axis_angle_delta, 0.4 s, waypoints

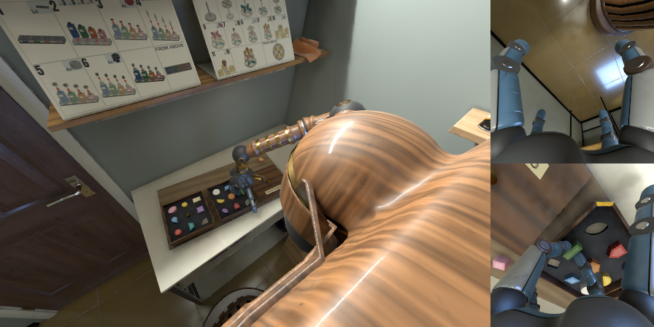R 475 -449 40, 0 0 -100, 33 95 0, 14, tips 0 -16 179, 140 0 163, 0 17 179, -142 0 160. L 89 612 264, 0 0 -100, 0 -100 0, 195, tips 0 110 179, 110 0 179, 0 -110 179, -110 0 179. Base. Head -47 47. Camera 89 -59 855, 46 -50 -73, -73 -68 0

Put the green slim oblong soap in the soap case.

right position: 0.0 0.0 1.3; rotation: -0.04 -0.13 -0.99 0.5; gripper: 1.8; thumb: 0.0 -0.2 0.0; index: -0.1 0.0 0.0; middle: 0.0 0.3 0.0; ring: 0.1 0.0 0.0
left position: 0.0 0.1 0.0; rotation: -0.98 0.01 0.21 0.1
base: 0.0 0.0 0.0
head: 0.1 0.0
